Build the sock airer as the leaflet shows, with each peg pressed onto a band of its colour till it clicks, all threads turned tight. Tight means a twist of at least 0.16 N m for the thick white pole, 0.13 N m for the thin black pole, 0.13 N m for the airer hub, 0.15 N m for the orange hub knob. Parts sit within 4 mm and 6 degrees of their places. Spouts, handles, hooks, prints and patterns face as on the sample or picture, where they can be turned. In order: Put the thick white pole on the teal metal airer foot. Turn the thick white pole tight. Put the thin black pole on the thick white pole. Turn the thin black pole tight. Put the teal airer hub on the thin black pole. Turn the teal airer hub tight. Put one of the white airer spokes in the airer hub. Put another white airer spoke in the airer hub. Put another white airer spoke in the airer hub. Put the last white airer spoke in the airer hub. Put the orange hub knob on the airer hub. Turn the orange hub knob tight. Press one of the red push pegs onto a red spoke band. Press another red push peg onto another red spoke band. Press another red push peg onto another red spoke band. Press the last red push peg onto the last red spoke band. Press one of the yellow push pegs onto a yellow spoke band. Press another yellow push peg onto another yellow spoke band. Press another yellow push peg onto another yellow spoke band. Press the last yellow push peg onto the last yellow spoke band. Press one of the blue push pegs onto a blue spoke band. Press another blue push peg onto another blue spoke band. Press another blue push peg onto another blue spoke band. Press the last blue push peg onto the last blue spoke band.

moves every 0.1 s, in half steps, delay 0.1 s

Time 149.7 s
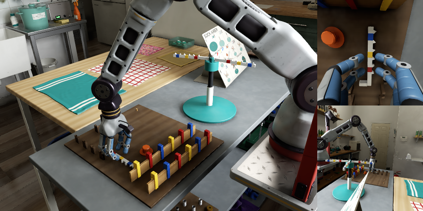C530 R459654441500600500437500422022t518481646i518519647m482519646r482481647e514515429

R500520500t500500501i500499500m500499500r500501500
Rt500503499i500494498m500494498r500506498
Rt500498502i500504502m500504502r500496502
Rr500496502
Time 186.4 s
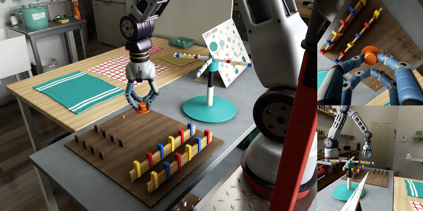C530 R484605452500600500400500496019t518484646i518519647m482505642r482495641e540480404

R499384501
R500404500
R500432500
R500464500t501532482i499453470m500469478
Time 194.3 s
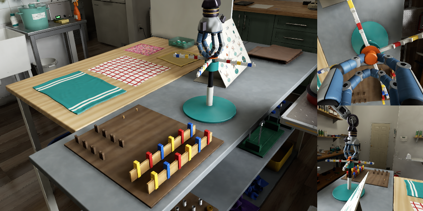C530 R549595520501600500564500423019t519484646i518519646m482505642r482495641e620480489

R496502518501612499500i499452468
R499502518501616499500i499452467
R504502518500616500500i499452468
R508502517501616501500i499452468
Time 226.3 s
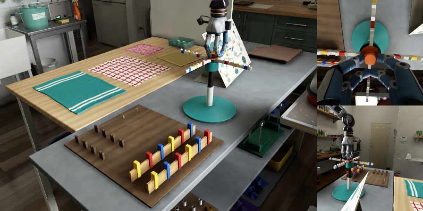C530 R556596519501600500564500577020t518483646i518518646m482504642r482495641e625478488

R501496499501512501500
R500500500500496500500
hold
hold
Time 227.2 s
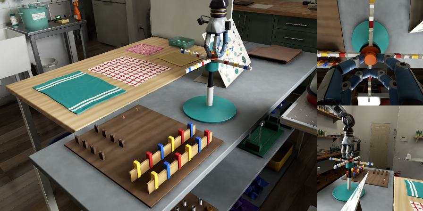C530 R556596519500600500568500573020t518483646i518518646m482504642r482495641e625478488

R496498496500540500500
R496500496500540500500
R497500497500536500500
R499498499500524500500
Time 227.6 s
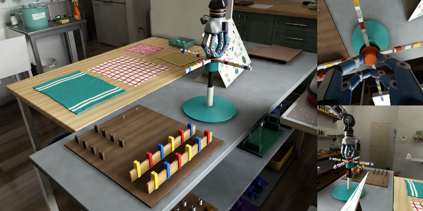C530 R555596519500600499586500552020t517483646i518518646m482504642r482495641e625478488

hold
R500500500500496500500
hold
hold
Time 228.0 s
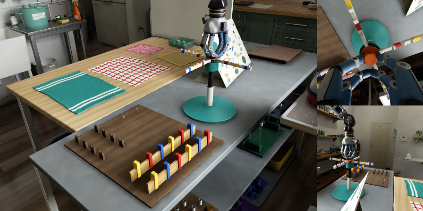C530 R554596518500600499589500546020t517483646i518518646m482504642r482495641e624478488

R500500500500502500500
Rt502533481i499452467
Rt501523489i499466482m500477485r500523486
R500498500t500506498i500491497m500494497r500506497
Rt499500500i500500501m500500501r500501500
R500498500t500499500i500499500m500501500r500499500
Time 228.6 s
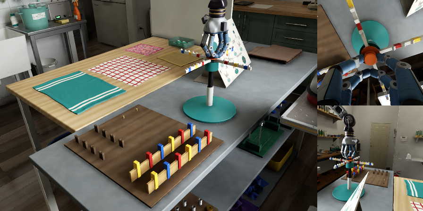C530 R554595518500600499589500546022t517482646i518519647m482505642r482494642e624478488

R500496500i500500499
Rt500500499i500500499m500500499r500500499
R500492500t500497499i500502499m500502499r500498499
R500476500t501492500i500506499m500512502r500488502
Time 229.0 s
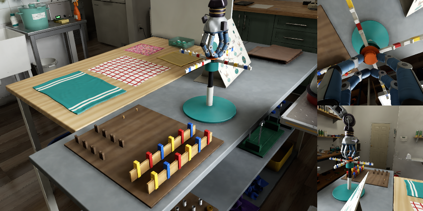C530 R554595518500600499589500545027t517479646i518522647m482507642r482492642e625478487

R500460497500498500500t501490500i500508499m500517503r500483503
R499450484500488500500t501494501i500505500m500516504r500484504
R494456466500474500500t500499501m500511503r500489503
R487480436500458500500
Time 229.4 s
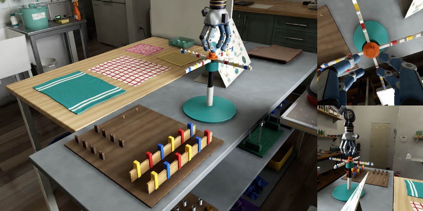C530 R554586516500600500587500550042t518471646i518528646m482523646r482476645e628477486

R480512412500444500500t500501500m500503500
R479538397500430500500
R479554394499420501500r500499500
R480564398499414501500m500501500
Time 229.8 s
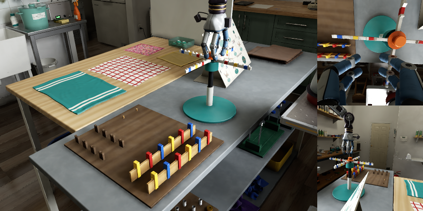C530 R550590498500600500557500582041t518472647i518528646m482527646r482473647e628476481

R482568405499412501500
R483574409499412501500
R485578414499414501500
R485584417500414500500
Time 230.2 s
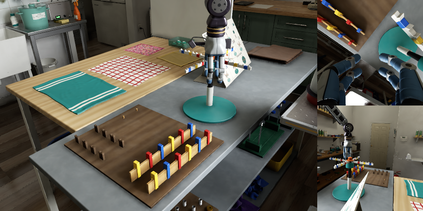C530 R546605478500600500496500600041t518472647i518528646m482528646r482472647e618479476

R483592421500416500500
R485600431497422500500
R490596445497434500500
R493582465499452501500
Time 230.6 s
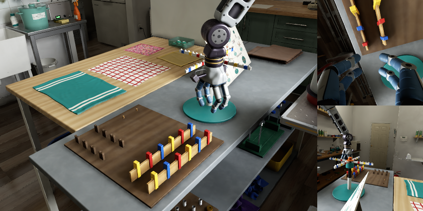C530 R543625462500600500441500581041t518472647i518528646m482528646r482472647e603487469

R496560482499470501500
R499532496499486501500
hold
hold
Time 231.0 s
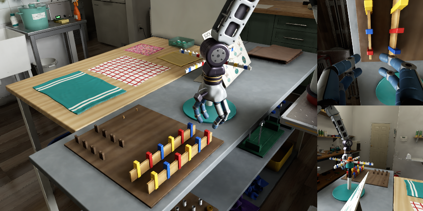C530 R542635459500600500427500568041t518472647i518528646m482528646r482472647e593493465

hold
R500510500t500502500i500498500m500498500r500502500
R500520500t500505500i500496500m500495500r500505500
R499532501i500496500
R500536503t500505500i500496500m500495500r500505500
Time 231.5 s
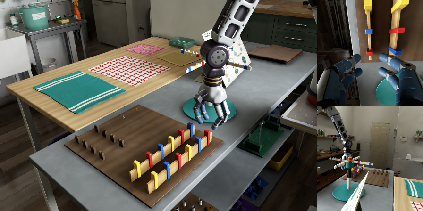C530 R542637459500600500427500568037t518474646i518527646m482526646r482474647e591494465

R499534501t500505500i500496500m500495500r500505500
R500526500t500505500i500496500r500505500
R500514500500498500500t500505500i500496500m500495500r500505500
R500506500t500505500i500496500m500495500r500505500
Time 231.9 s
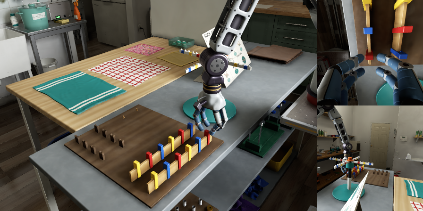C530 R542644459500600500427500568026t518481646i518522646m482520646r482480647e586498465

R500502500t500505500i500496500r500505500
R500504500t500505500i500496500m500495500r500505500
Rt500499500i500496500m500495500r500505500
R499500501i500496500r500504500
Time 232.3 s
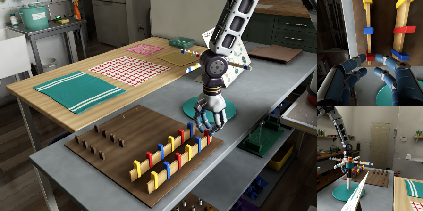C530 R542645459500600500426500568016t518485647i518517646m482515646r482486647e586499465

R499482501t500508497i500492497m500492497r500508497
R500460500500502500500t500523490i500475488m500475487r500525486
R503432500500508500500t500533481i500461474m500463473r500538472
R501410504501516499500t500534479i500456469m500464472r500536471
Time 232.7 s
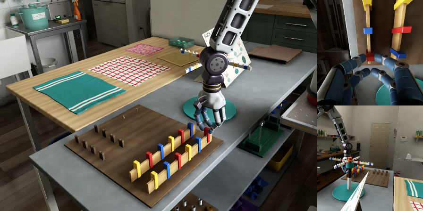C530 R542641459500600500427500568013t518487646i518515646m482506644r482495644e588497465

R507390513501534499500t501532480i500456470m500465474r500535474
R513380524500552500500t501531481i500457471m500466476r500534475
R521378538500566500500m500467476
R528382551501574499500t500530482i500458472r500533476
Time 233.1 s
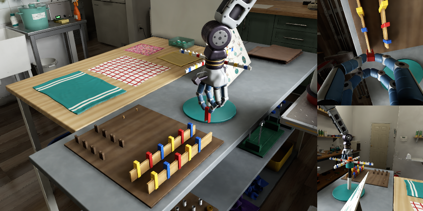C530 R543619462500600500444500583011t519488646i518515646m482505643r482496643e605485468

R535390564501578499500
R542398574500580500500
R545408582500582500500
R549418589501580499500m500468477r500532477
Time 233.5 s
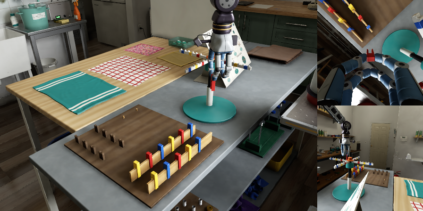C530 R550596475499600500497500600011t519488646i518515646m482505643r482496643e626477474

R554430596500576497500
R558442600500570497500
R552466595501558499500
R545490582501544499500
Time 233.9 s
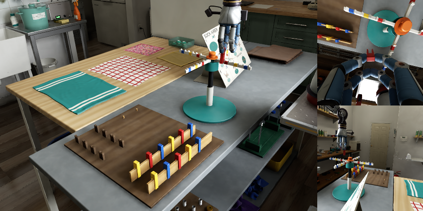C530 R563579497499600499555501583011t519488646i518515646m482505643r482496643e646473477

R528512554501528499500
R513522527501516499500
R503518508
R503508503501502499500
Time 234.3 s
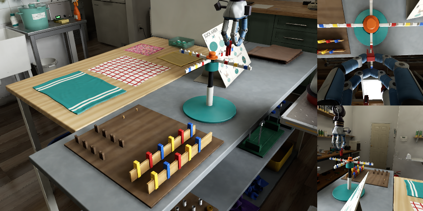C530 R569581506500600499570501572011t519488646i518515646m482505643r482496643e646473477

hold
hold
R494514503504498499500
R490530507506496497500
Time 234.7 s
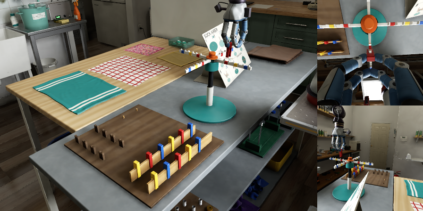C530 R569582506500600500570500571011t519488646i518515646m482505643r482496643e645473478

R492542506
R497544503501498499500
R500540500
R500532500
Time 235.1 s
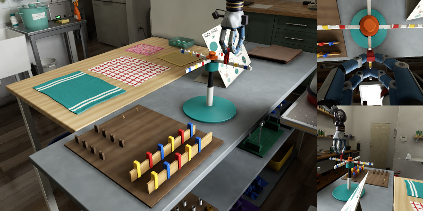C530 R568589507502600502569497573011t519488646i518515646m482505643r482496643e640474480

R500526500
R500524500t499529483i501458472
R500520500i501458472
R500516500i501458472
